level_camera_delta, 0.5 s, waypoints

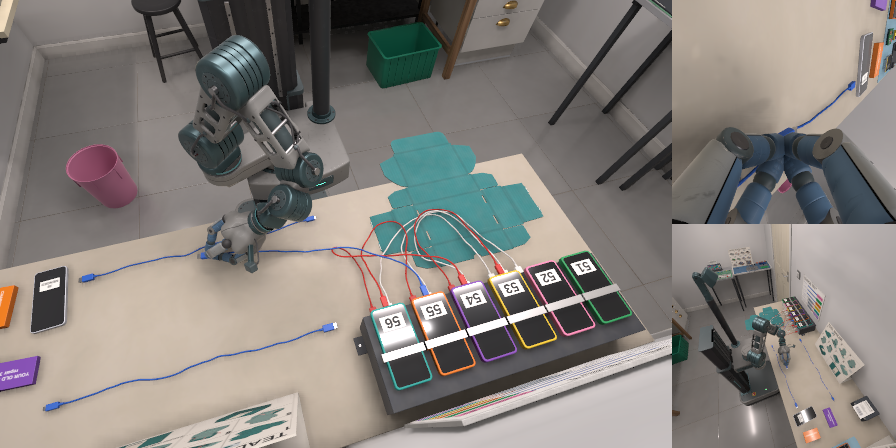R -280 789 380, -76 64 -11, -55 -54 64, 0, tips 0 -9 158, 9 0 159, 0 9 159, -9 0 159. Base. Camera 1668, 2 86 50, 100 -2 0

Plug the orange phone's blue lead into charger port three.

R547449434501432501500t500530478i456500461m500456462r544500462 B500500500
